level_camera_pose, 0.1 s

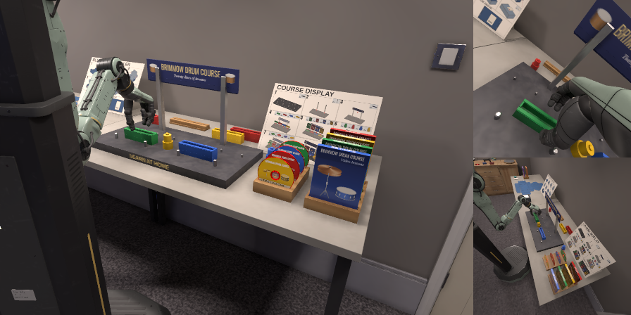R -374 388 1147, 0 100 0, 47 0 88, 54, tips 20 19 148, 31 92 150, 8 93 149, -14 48 80. Base. Camera 485, 2 41 91, 100 -4 0
R407597537500600500547500588054t500500500i500500500m500500500r500500500 B500500500

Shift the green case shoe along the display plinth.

R407600537501600500547500588047t500505500i500495500m500496500
